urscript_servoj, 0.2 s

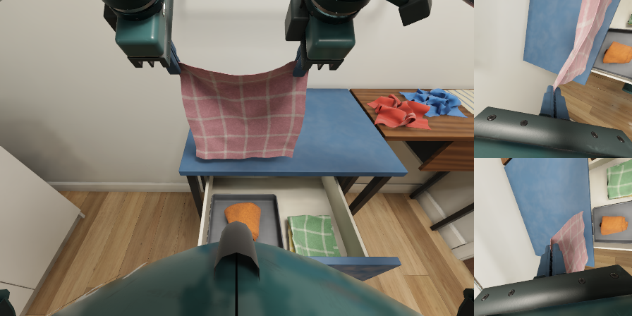R joints 104 34 -71 114 80 -104 -13, 456 -111 443, 53 -1 -85, -85 1 -53, 2. L joints 104 35 -70 114 80 -103 -14, 458 110 446, 54 -2 -84, -84 0 -54, 2. Torso joints 291. Base. Head 0 48. Camera 108 0 592, 67 0 -74, 0 -100 0
servoj([1.8219, 0.5995, -1.2360, 1.9963, 1.3925, -1.8214, -0.2307]) # right
rq_move(250) # right
servoj([1.8217, 0.6104, -1.2290, 1.9921, 1.3962, -1.7990, -0.2521]) # left
rq_move(251) # left
set_torso([0.291])
set_base([0.000, 0.000, 0.0000])
set_head([-0.0016, 0.8384])

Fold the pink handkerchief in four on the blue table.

servoj([1.8368, 0.6187, -1.2745, 2.0013, 1.3955, -1.7857, -0.2339]) # right
rq_move(243) # right
servoj([1.8281, 0.6128, -1.2561, 1.9880, 1.4005, -1.7771, -0.2506]) # left
rq_move(255) # left
set_head([-0.0016, 0.8370])
